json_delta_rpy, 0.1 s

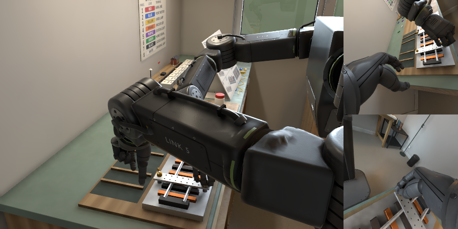R 338 128 63, -12 -8 -99, -54 84 0, 0, tips 13 38 103, 18 41 105, 3 52 104, -11 47 103, -23 45 92. L 453 301 173, 0 0 -100, -58 82 0, 36, tips 12 -15 105, 20 -63 105, 6 -64 105, -9 -34 55, -18 -33 50. Base. Camera 248 750 514, 27 -87 -41, -96 -30 0

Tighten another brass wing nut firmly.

{"right": {"position": {"x": -0.4, "y": 0.1, "z": -0.5}, "rotation": {"roll": -0.4, "pitch": 0.0, "yaw": -3.6}, "thumb": {"thumb_x": -0.7, "thumb_y": -1.1, "thumb_z": 1.9}, "ring": {"ring_x": -0.2, "ring_y": -1.8, "ring_z": -0.2}}}
